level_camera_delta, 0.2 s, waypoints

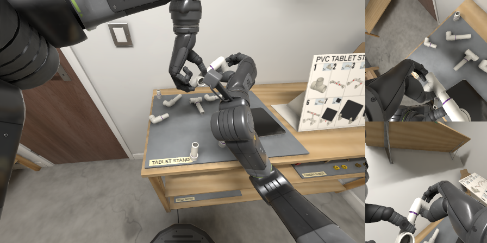R 134 146 394, -21 17 96, 77 -58 27, 21, tips 13 25 124, 23 61 124, 6 62 124, -10 43 56, -22 42 51. L 41 187 357, 60 80 -1, 80 -60 7, 36, tips 18 -12 125, 23 -63 124, 6 -63 124, -10 -43 56, -22 -42 51. Base. Head 0 35. Camera 409, 0 71 71, 100 0 0

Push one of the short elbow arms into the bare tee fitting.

R507497502502501500486t503521494i500497499m500498499r500500500l501499501 L494503499499501501484t500472495i499506498m500504499r500501500l501501501 E499501
